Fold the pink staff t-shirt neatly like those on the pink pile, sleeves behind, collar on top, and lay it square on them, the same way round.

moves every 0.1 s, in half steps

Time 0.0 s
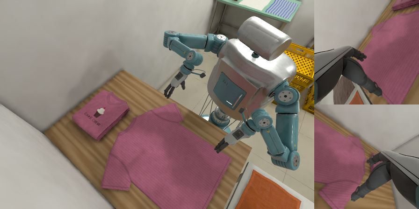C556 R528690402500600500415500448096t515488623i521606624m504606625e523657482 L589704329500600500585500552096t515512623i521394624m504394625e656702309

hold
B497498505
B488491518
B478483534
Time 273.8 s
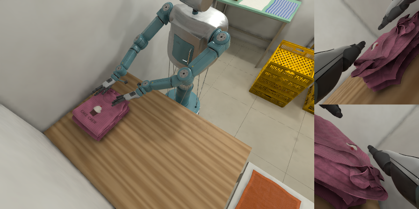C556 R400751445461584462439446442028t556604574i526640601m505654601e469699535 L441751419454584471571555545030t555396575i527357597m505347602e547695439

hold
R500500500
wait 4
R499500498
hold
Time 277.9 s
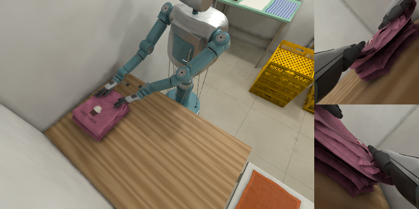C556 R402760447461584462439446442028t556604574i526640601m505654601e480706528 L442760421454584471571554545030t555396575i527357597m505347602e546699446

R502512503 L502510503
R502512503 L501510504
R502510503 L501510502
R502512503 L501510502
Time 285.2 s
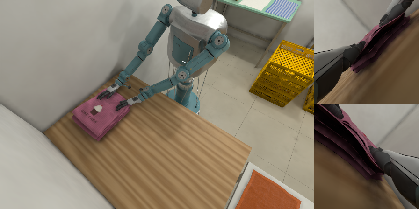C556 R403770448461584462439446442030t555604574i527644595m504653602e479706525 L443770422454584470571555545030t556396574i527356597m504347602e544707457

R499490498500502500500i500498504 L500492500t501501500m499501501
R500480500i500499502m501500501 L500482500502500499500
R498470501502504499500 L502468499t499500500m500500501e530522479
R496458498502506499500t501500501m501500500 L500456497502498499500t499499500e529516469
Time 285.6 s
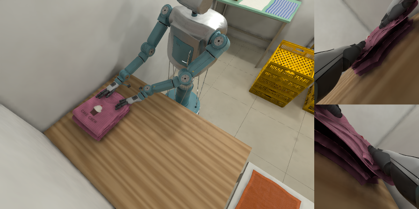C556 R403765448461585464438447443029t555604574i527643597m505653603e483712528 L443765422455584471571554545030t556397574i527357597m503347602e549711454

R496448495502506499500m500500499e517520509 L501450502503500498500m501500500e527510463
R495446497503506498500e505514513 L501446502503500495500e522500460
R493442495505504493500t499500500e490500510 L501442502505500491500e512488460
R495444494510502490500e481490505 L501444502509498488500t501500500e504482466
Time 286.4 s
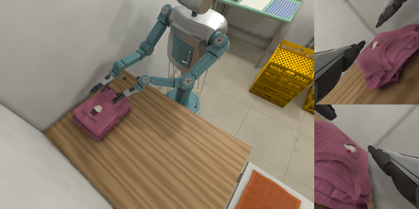C556 R402742445471593475430462440030t555604574i527643597m505653601e480709528 L444741423468593479576538552029t555396574i527357597m504347602e552707441

R499442483511498489500 L501444502509498485500t499500500
R499448483509500488500 L501446502509498488500t501501500
R501452482509500488500 L503452500507498489500
R500460484508500491500 L503460500507498489500
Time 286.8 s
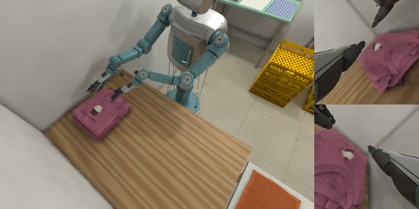C556 R402731442479596482428472437030t555604574i527643597m505653601e476700522 L445731423477596484579528555030t555396574i527357597m504347602e549701439

R501470489505500493500e483466488 L501470502505498493500t501500500
R502482493505500496500e485478497 L500482500503498495500
R499492498 L500490500
hold
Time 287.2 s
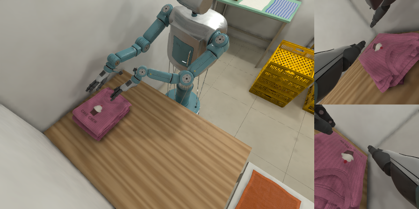C556 R403727441481597485427476436030t555604574i527643597m505653601e473695521 L446727423480597486579524556030t556396574i527357597m504347602e547698438

hold
R500500500
hold
B506501500
B518504500
B532508500
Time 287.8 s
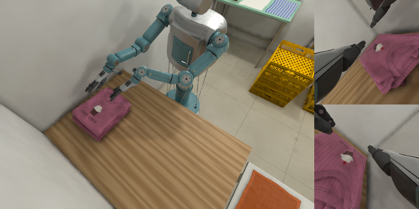C556 R401727439481597484427475436030t555604574i527643597m505653601e471695518 L444727421480597485579525556030t556396574i527357597m504347602e545698436

B544511500
B552512500
B556513500
B555513500
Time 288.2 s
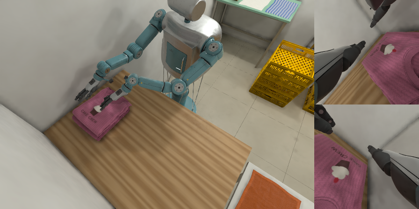C556 R387727420481597484427476436030t555604574i527643597m505653601e458695500 L430727402480597486579524556030t556396574i527357597m504347602e531698417

B550512500
B542510500
B530507499
B515504499
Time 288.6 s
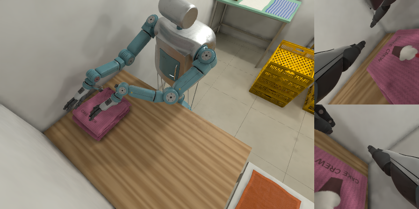C556 R375728404481597485427476436030t555604574i527643597m505653601e446695484 L418728386480597486579524556029t556396574i527357597m504347602e520698402

hold
hold
hold
hold
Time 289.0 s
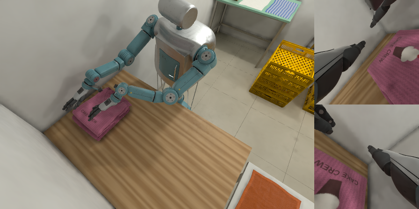C556 R376727404481597484427476436030t555604574i527643597m505653601e446695483 L418727386480597486579524556029t556396574i527357597m504347602e519698401

hold
hold
hold
hold
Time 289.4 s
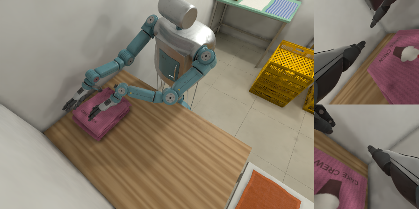C556 R375727403481597484427476436030t555604574i527643597m505653601e446695483 L418727386480597486579524556029t556396574i527357597m504347602e519698401

R500508503 L499508498
R501516504498498501500 L499516498498498501500
R501526507497496502500 L497528500498498504500
R500534510495496504500 L496536498497496505500e504508502
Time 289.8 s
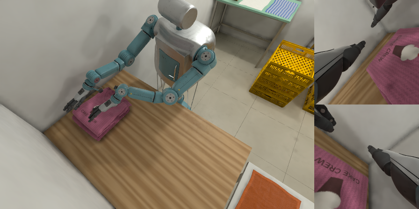C556 R375731404481597483428474436030t555604574i527643597m505653601e446697485 L418731386479597485578526557029t556396574i527357597m504347602e520700402

R503544513494494505500 L495544497495496507500e503504500
R504550515495494507500 L493548495495496507500e501506507
R502552516495494507500 L495552497495496507500e499508508
R501552514494494505500 L493550498495496507500e495504509
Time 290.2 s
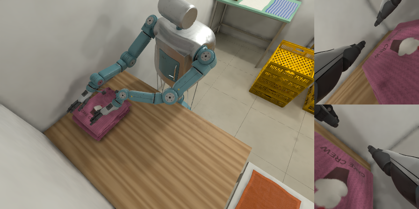C556 R376740407477595479432469434030t555604574i527643597m505653601e448705490 L416741385476595481575531558029t556396574i527357597m504347602e520701403

R500546513494494505500 L493546498497496505500e492498509
R501540512495494504500 L495540497497496505500e491494507
R500532510497496502500 L498530497e492496506
R501522507497498502500 L498520497497498502500e494498505
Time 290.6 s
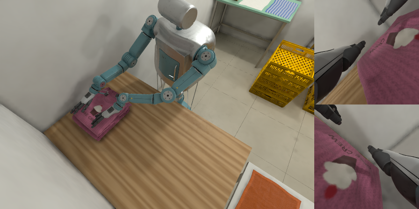C556 R376749409476594474435465432030t555604574i527643597m505653601e449708493 L415749384473594478572535559029t556396574i527357597m504347602e518700405

L499510498e495498504
L500504500
hold
hold
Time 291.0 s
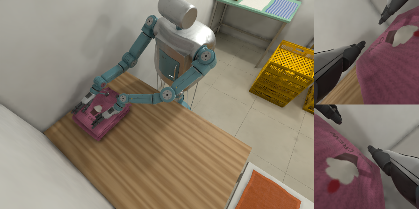C556 R376750410475593474436463432030t555604574i527643597m505653601e450709494 L415751384472593477572536559029t556396574i527357597m504347602e518700405

hold
R500504500 L500502500
R500508500 L500506500
R500512500 L500512500e496496501
R500512500 L498512501e494494499
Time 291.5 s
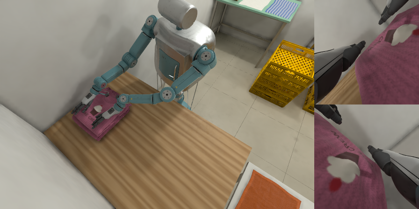C556 R376752410475593473436463433030t555604574i527643597m505653601e450709494 L415752384472593477572536559029t556396574i527357597m504347602e518700405

R501512502 L500510500e496494501
R501512502 L500510500e497496502
R501512502 L500512500e495496504
R500512500 L500514500e495498504
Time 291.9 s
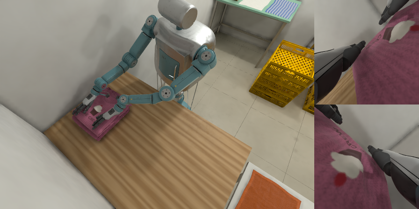C556 R376754410475593473436463433030t555604574i527643597m505653601e450709494 L415754384472593477572536559029t556396574i527357597m504347602e517699406

R500512500 L500512500e495496504
R500510500 L502512499e495496504
R501510502 L500510500e495498504
R501512502 L500510500e494498505
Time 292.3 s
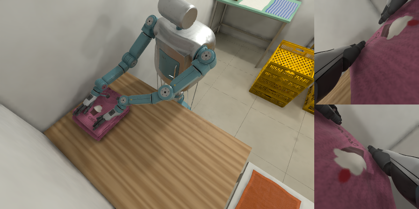C556 R376756410475593473436463433030t555604574i527643597m505653601e450709493 L415757384472593477572536559029t556396574i527357597m504347602e516698407

R501514502 L498512501e495498507
R500510500 L500510500e493498508
R500512500 L500512500e496500508
R500512500 L500512500
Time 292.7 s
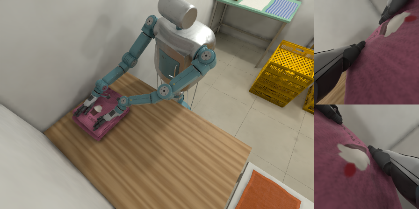C556 R376759410475593473436463433030t555604574i527643597m505653601e450708493 L415759384472593477572536559029t556396574i527357597m504347602e515698408

R501512502 L500512500
R501510502 L500512500
R501512502 L500512500
R500512500 L500512500
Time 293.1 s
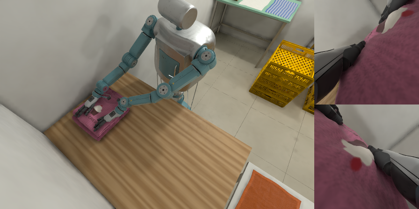C556 R376762410475593473436463433030t555604574i527643597m505653601e450708492 L415762384472593477572536559030t556396574i527357597m504347602e514698411

R500512500m500500501 L500512500
R500512500 L500512500
R501512502 L502512499
R501512502 L500514500
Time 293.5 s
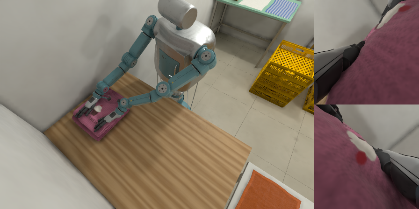C556 R376764411475593473436463433030t555604574i527643597m505654602e449707491 L415764384472593477572536559030t556396574i527357597m504347602e513698413

R501512502i500501500 L500512500
Rm499500500
hold
Rm499500499
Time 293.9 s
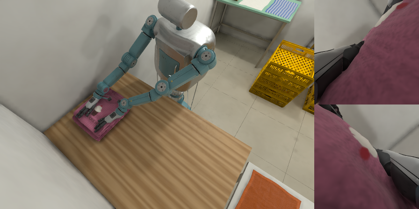C556 R377765411475593473436463433031t555604574i527644596m504654601e449707491 L415765384472593477572536559030t556396574i527356596m504347602e512698416

Ri500500499
Rm500499500
Ri500499500
Rt501500500m500499501
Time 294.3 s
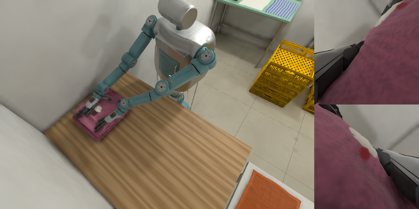C556 R377765411475593473436463433030t556604574i527643596m504653601e449707491 L415765384472593477572536559030t556396574i527356596m504347602e512698416

Rm500499501
Ri500500501 Li499500501
Rm500499501 Lm500500499
R499496498t499500500 L500496500
R499486498 L500486500i500500499
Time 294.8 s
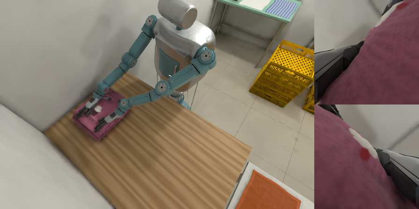C556 R377765411475593473436463433030t556604574i527644597m504653602e449707491 L415765384472593477572536559030t556396574i526356597m504347601e512698415

R497472500 L500472500m500500501
R497460500502502499500m500501500 L500460500i501499498m500500501e514490453
R499448498m500501500 L500448500502500499500i501499498
R499440498502502499500 L500440500503500498500
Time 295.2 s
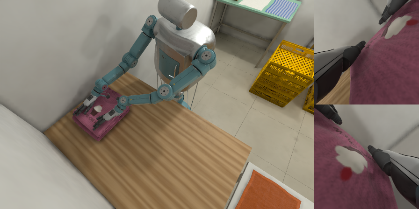C556 R376756410475593474435464433030t555604574i527644597m504654602e450709493 L415756384473594477572535560029t556396574i527359600m504346602e515697406

R500438500505504496500 L503436500503502495500
R499436498507504492500 L504436502508502491500
R500438497508504491500 L508438507509502488500
R502440499510504490500 L513440510510504487500
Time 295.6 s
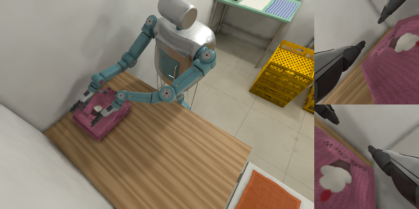C556 R376743410479596480431471433030t555604574i527644597m504654602e449708492 L416742385479596482575528560028t556396574i527359600m504347602e517692398

R504440499510502490500 L518442514510504487500e507466467
R507440499510502490500 L524442517510502487500
R509442498508504491500e481470492 L527444522510504487500
R510444500508504491500e478468494 L531444527510504487500
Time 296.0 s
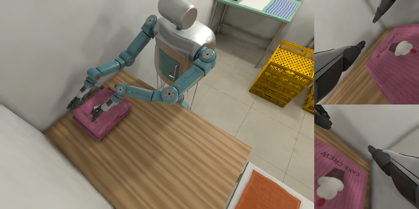C556 R378730411486598487428481433030t555604574i527644597m504654602e446702490 L422730389487599490579516559028t556396574i527359600m504347602e519685391

R510446503510504490500 L535444529510502487500
R511448501510502490500 L539448530510502487500
R513450500510502490500 L541452529509504488500
R513458500508502491500 L539458530509504488500
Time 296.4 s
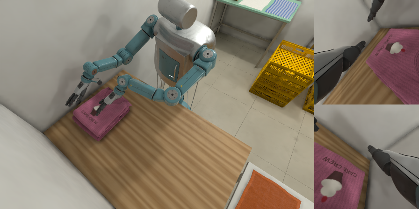C556 R381719411493600494426491434030t555604574i527644597m504654602e443695487 L431719396496600496581506558028t556396574i527359600m504347602e521681387

R511466501505502493500 L533466525508502491500
R507476502505502496500 L523476520505500493500
R503486500503502498500 L514486512502500496500
hold
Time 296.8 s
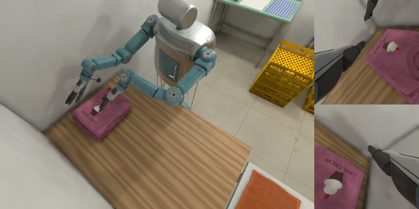C556 R382715411496600497425495435030t555604574i527644597m504654602e442691485 L436715400500600500582501558028t556396574i527359600m504347602e522679385

hold
hold
hold
R501500502
R501502502
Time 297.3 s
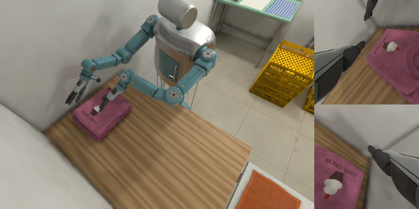C556 R383715412496600496425495435030t555604574i527644597m504654602e442691485 L435715400500600500582500558028t556396574i527359600m504347602e522679385

hold
hold
hold
B497500500
B490499500
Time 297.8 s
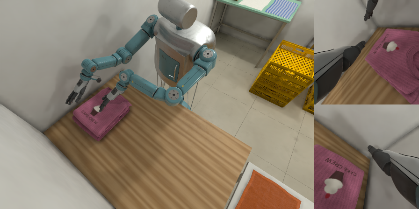C556 R383715412496600497425495435030t555604574i527644597m504654602e443692486 L436715400500600500582500558028t556396574i527359600m504347602e522679385

B479499500
R502496503500500500500 B468498500
R505496503 L505496503500500500500 B458498500
B450497500
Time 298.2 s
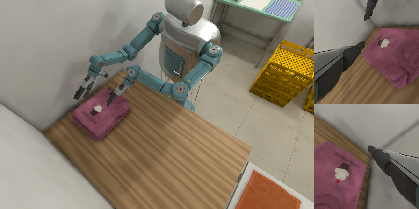C556 R394715423496600497425495435030t555604574i527644597m504654602e452691495 L447715411500600500582500558028t556396574i527359600m504347602e532679394

B444497500
L501500502 B439496501
B436496501
B436496500
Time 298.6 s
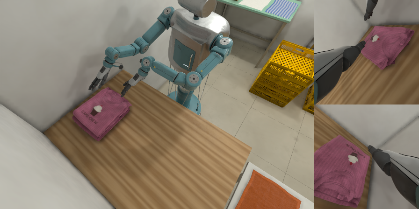C556 R415715442496600497425495434030t555604574i527644597m504654602e471692513 L468715430500600500581500558028t556396574i527359600m504347602e552679413

B437497500
B439497500
B444497500
B450497500
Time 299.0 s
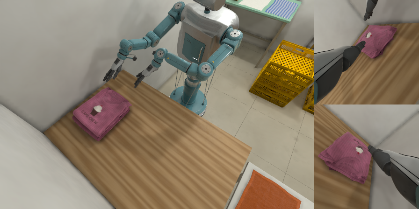C556 R434715460496600497425495434030t555604574i527644597m504654602e491692532 L487715449500600500581500558028t556396574i527359600m504347602e571679432

B458497500
B468498500
B478499500
B488499500
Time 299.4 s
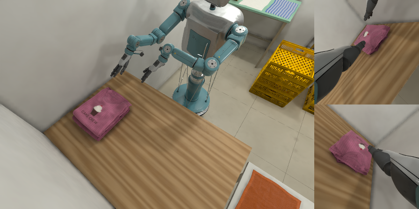C556 R444715470496600497425495434030t555604574i527644597m504654602e502692543 L496715458500600500582500558028t556396574i527359600m504347602e582679442

hold
hold
hold
hold
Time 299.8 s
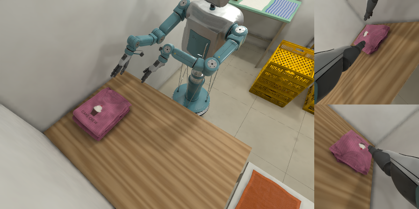C556 R443715469496600497425495434030t555604574i527644597m504654602e503692543 L496715458500600500581500558028t556396574i527359600m504347602e583679443

hold
hold
hold
Li500500499
Lt510507504i499505504m500502502
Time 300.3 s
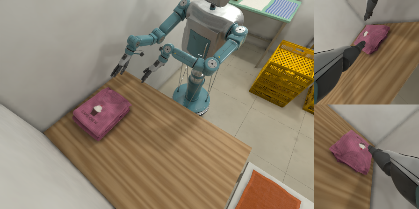C556 R443715470496600497425495434030t555604574i527644597m504654602e503692543 L496715458500600500581500558028t556396574i526360601m504347602e583679443

Lt523532520i497515513m500510510
Lt514562538i496520515m500525518
Lt480585545i496526515m500538519
Lt442585530m500535512
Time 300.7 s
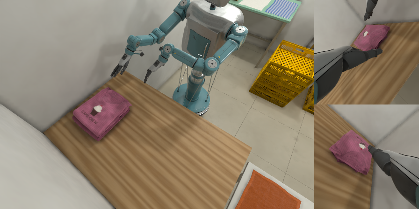C556 R443715470496600497425495434030t555604574i527644597m504654602e503692543 L496715458500600500581500558061t571455612i522385620m504373621e583679443

hold
Lt471529498
Lt488511497
Lt494504498
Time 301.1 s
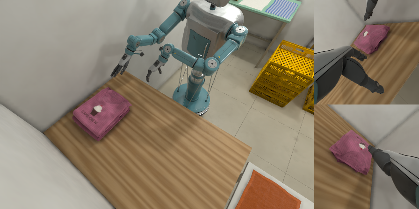C556 R443715470496600497425495434030t555604574i527644597m504654602e503692543 L496715458500600500582500558096t520511623i521397625m505393625e583679443

Rt511493504i499495505m500497502
Rt523468521i498488513m500488511
Rt514438538i496473522m500474518 Lt499501500
Rt479416545i496473519m500467516
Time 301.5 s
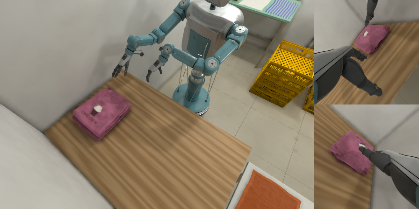C556 R443715470496600497425495434047t576574595i524630610m504640614e503692543 L496715458500600500581500558096t515512623i521397625m505393625e583679443

Rt442416529m500472511
Rt447443511i498487506m500481505
Rt472473499m500489503
Rt493488497
